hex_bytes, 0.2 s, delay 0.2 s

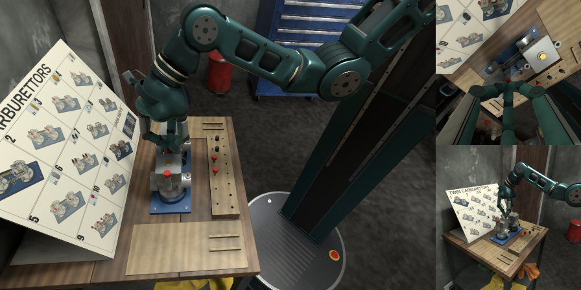R -77 368 357, 0 100 1, 90 -1 43, 0, tips 0 -9 152, 7 4 152, -7 4 153. Base. Camera 520, 5 72 69, 100 -8 0

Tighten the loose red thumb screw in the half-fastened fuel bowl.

8038047F981E7FC2CEFFF800800800800800800800800800800800800
